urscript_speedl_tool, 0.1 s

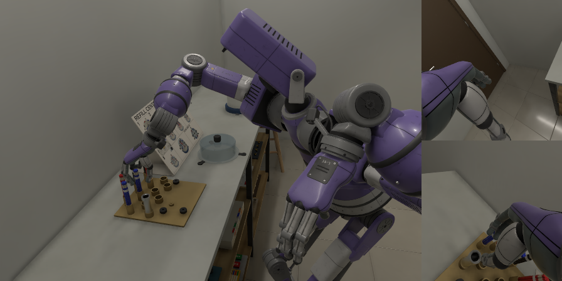R -276 571 875, 0 100 0, -100 0 -2, 36, tips 15 21 124, 23 73 125, 6 72 125, -10 40 66. L 133 391 413, 0 100 0, 76 0 65, 96, tips 15 12 123, 21 -106 124, 4 -106 125, -13 -107 122. Base. Camera 731, -3 45 89, 100 7 0

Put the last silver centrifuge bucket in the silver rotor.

speedl(in_tool([0.000, 0.000, 0.000, 0.00, 0.00, 0.00]), a=5) # right
rq_move(161) # right
set_thumb([0.000, 0.000, 0.000]) # right
set_index([0.000, 0.000, 0.000]) # right
set_middle([0.000, 0.000, 0.000]) # right
set_ring([0.000, 0.000, 0.000]) # right
speedl(in_tool([0.000, 0.000, 0.000, 0.00, 0.00, 0.00]), a=5) # left
rq_move(0) # left
set_thumb([0.000, 0.000, 0.000]) # left
set_index([0.000, 0.000, 0.000]) # left
set_middle([0.000, 0.000, 0.000]) # left
set_ring([0.000, 0.000, 0.000]) # left
set_base([0.000, 0.000, 0.00])
